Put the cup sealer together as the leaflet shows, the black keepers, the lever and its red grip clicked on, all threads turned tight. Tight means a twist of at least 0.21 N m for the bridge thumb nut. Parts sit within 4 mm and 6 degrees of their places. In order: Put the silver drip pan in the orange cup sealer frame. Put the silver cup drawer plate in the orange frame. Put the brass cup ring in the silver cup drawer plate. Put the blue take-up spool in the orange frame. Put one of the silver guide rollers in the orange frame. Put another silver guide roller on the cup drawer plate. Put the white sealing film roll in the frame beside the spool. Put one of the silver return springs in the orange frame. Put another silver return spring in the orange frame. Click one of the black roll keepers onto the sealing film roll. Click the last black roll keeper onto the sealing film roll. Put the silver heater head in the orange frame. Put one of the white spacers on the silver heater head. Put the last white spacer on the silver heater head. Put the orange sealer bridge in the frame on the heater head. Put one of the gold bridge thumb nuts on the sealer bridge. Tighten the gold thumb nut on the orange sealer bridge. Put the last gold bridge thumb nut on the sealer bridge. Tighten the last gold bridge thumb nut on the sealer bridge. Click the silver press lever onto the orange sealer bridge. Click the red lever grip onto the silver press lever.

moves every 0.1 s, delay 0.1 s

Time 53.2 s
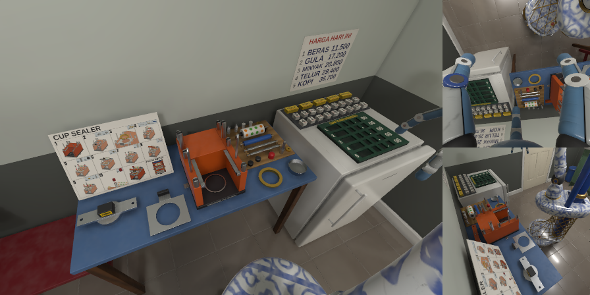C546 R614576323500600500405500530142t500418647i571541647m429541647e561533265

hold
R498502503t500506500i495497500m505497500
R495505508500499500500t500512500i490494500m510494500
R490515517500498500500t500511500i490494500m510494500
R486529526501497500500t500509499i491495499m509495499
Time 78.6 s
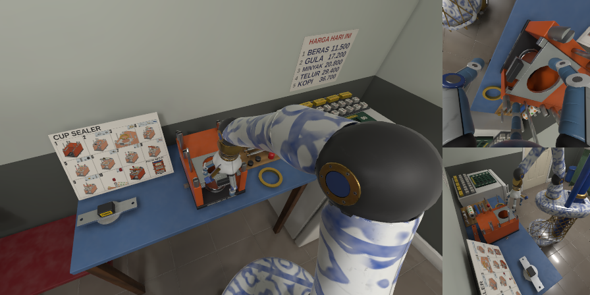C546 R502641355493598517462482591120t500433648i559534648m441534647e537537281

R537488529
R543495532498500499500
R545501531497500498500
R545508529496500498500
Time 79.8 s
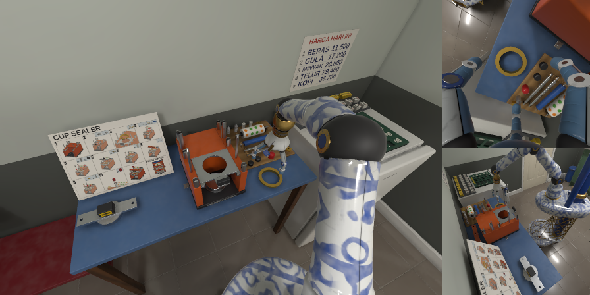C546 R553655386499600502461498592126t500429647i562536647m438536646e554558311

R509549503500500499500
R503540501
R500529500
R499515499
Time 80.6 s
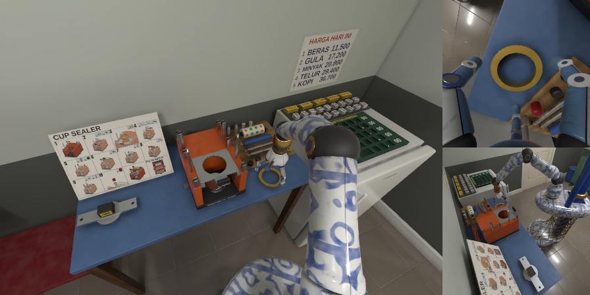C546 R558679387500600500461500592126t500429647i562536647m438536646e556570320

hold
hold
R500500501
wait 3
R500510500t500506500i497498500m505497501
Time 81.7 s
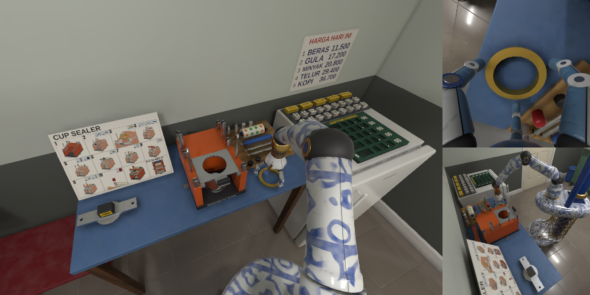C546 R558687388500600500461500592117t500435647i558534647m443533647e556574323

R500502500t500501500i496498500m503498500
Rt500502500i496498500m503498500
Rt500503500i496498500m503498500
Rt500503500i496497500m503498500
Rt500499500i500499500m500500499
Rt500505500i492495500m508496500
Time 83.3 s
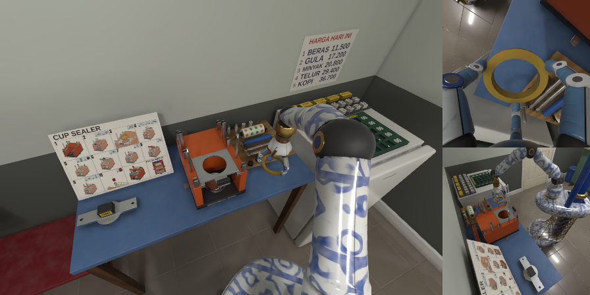C546 R557660387500600501461500592104t500438647i552530647m449529647e555560313

R487448487
R483449485
R478452483
R473456482
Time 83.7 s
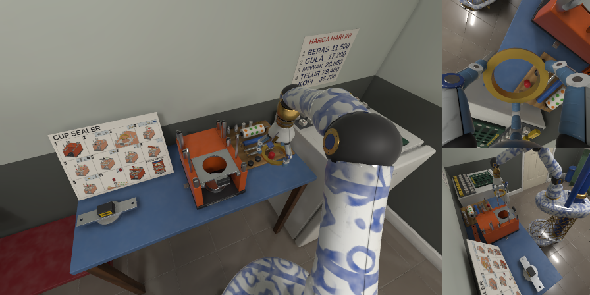C546 R552637381500600501461499592104t500438647i552530647m449529647e552550303

R468459482
R464463483
R459467485
R455471489
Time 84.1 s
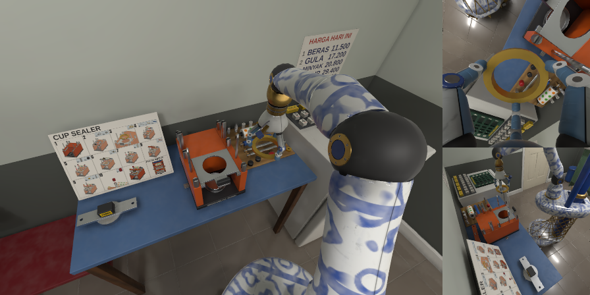C546 R538620373500600501461499592104t500438647i552530647m449529647e547543293

R452476493
R450482497
R448490502
R448499507
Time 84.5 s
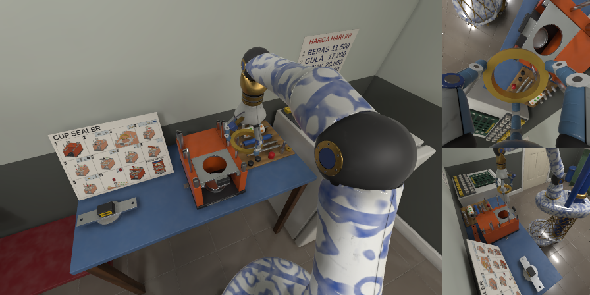C546 R518610370501600501461500592104t500438647i552530647m449529647e540542291

R454514511
R462527513
R473539512
R483547509
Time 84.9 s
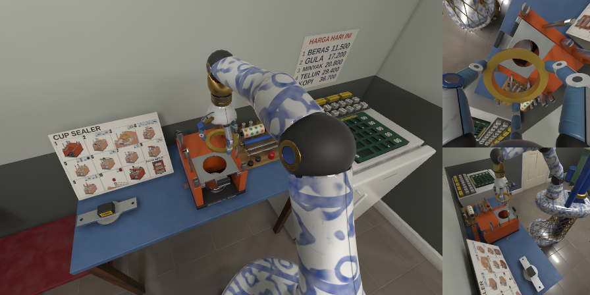C546 R499613373501600500461500592104t500438647i552530647m449529647e532549300

R492549505
R497548502
R500539501
R501527500
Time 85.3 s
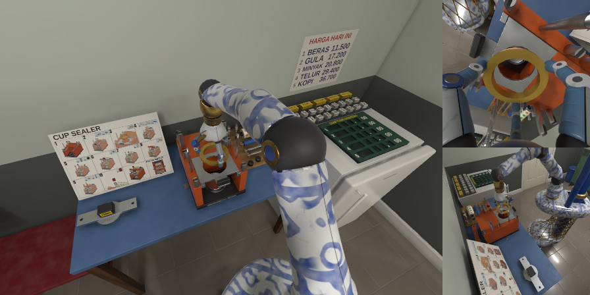C546 R492637377501600500461500592104t500438647i552530647m449529647e528555306

R501513499
hold
hold
R501498500
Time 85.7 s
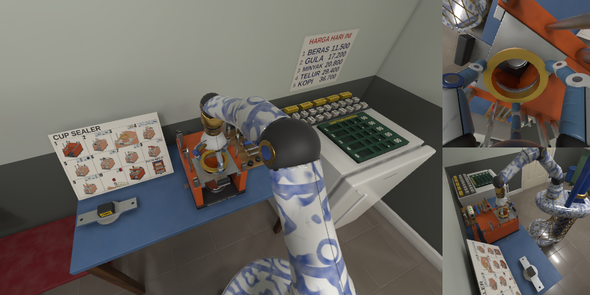C546 R492645377500600500461500592104t500438647i552530647m449529647e528556308

hold
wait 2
R500500500
R500502501
R500505500
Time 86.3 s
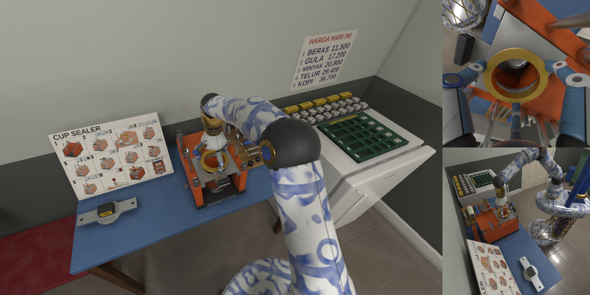C546 R492645377500600500461500592104t500438647i552530647m449529647e528557308

R500507500
R500508500
R500508500
R501504499
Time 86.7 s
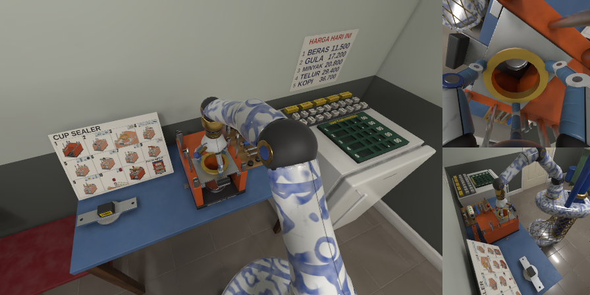C546 R492649377500600500461500592104t500438647i552530647m449529647e528558309

R501500499
R500500500499500500500
hold
hold
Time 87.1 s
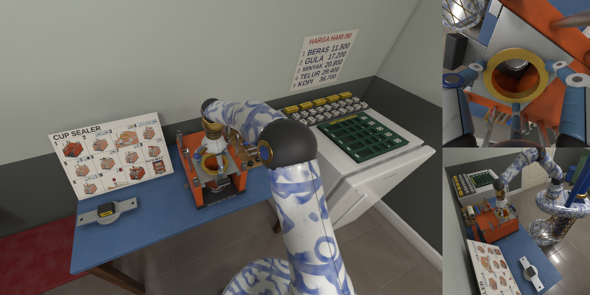C546 R492649377500600500461500592104t500438647i552530647m449529647e528558310

hold
R500502500t500508500i489494500m511494500
Rt500499500i500500501m500500501
Ri501500500m499501500
R501498500t500499500i501501500m499501500
R501486500t500499500i502501500m498501500
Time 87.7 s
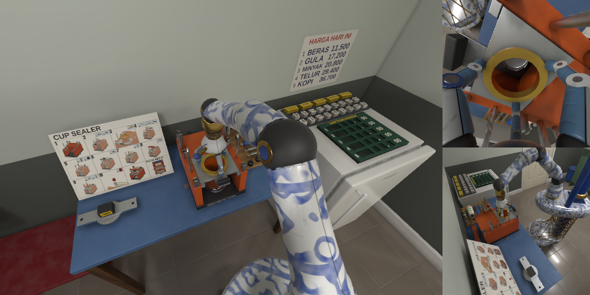C546 R492649377500600501461500592107t500437647i553530647m448529647e527558310

R500470500t500498500i502501500m498501500
R500461500t500493500i506504500m493504500
R500459500t500495500
R500466500m495503500
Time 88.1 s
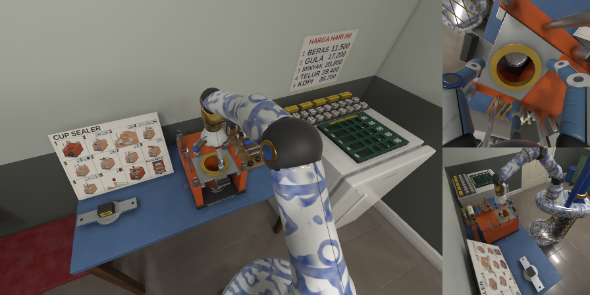C546 R492639377500600500461500592114t500433647i556532647m445531647e528555307

R500476500
R500488500
R500496500
hold
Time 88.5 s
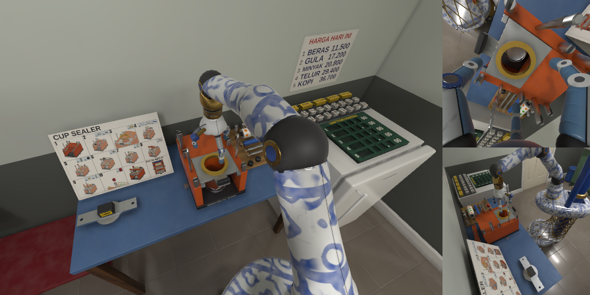C546 R492628377500600500461500592123t500430647i560535647m440534647e529554305

hold
hold
R500495500e499494499
R500487500e499486499
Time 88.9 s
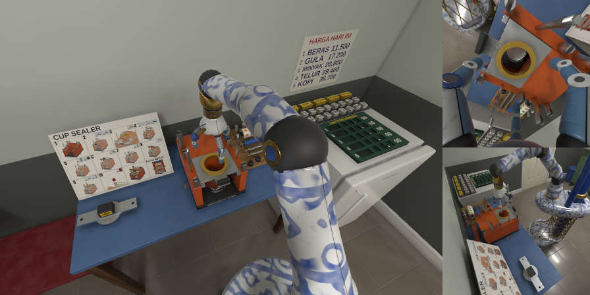C546 R492627377500600500461500592123t500430647i560535647m440534647e529554305

R501479500e500480499
R501475500e500479499
R500475500e500479499
R499477500e500479500
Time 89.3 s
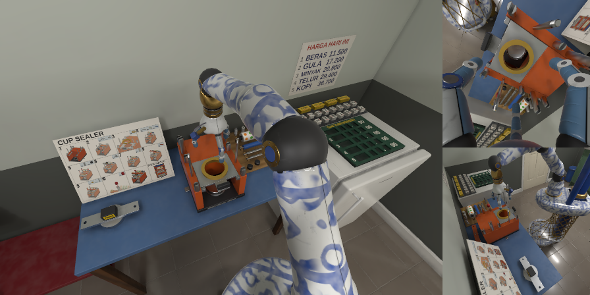C546 R493626377500600500461500592123t500430647i560535647m440534647e528554305

R500482500e500479501
R501490500e500484501
hold
hold
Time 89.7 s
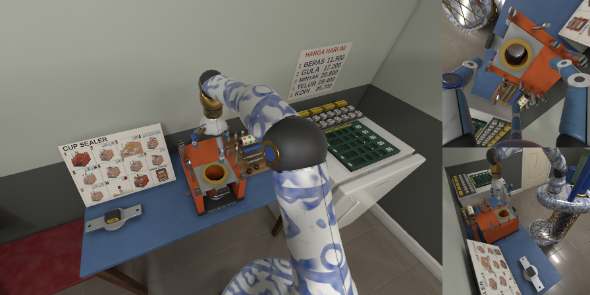C546 R493628377500600500461500592123t500430647i560535647m440534647e528554305

hold
hold
hold
B502500503
B507499512
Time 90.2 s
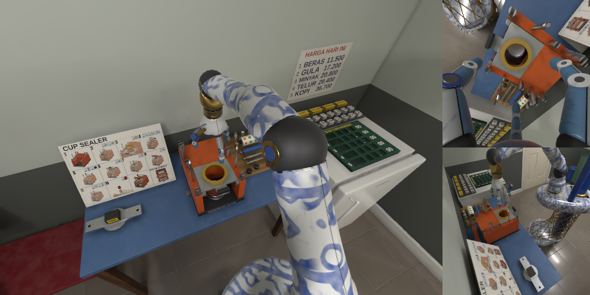C546 R493628377500600500461500592123t500430647i560535647m440534647e528554305

B513497524
B520496536
R500500500 B526496546
B532496556
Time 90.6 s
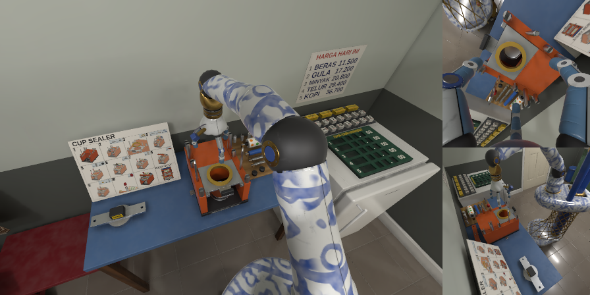C546 R492627377500600500461500592123t500430647i560535647m440534647e528554305

B536496564
B539495570
B541494573
B542494575
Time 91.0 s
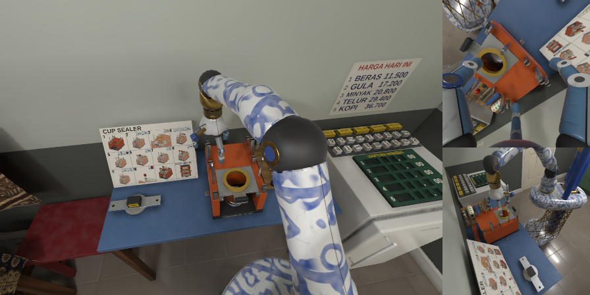C546 R492628377500600500461500592123t500430647i560535647m440534647e528554305

B542495575
B541495572
B539495568
B535495562
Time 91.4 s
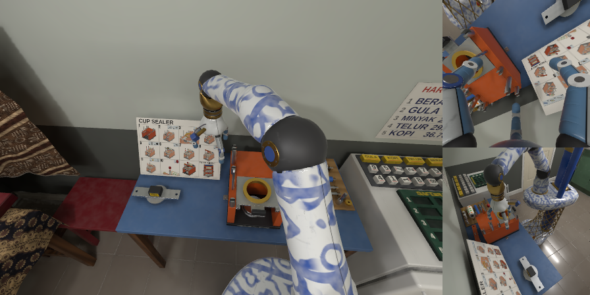C546 R492628377500600500461500592123t500430647i560535647m440534647e527554307

B530496554
B525497544
B519497533
B512497521
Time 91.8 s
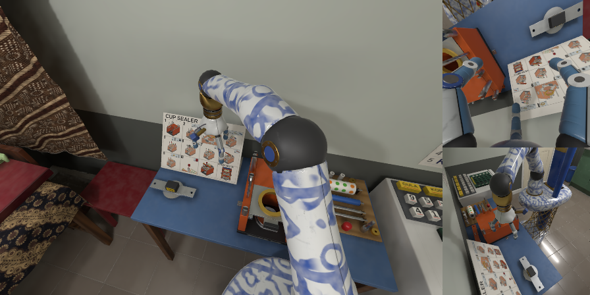C546 R492628377500600500461500592123t500430647i560535647m440534647e528554305

B505499509
hold
hold
hold
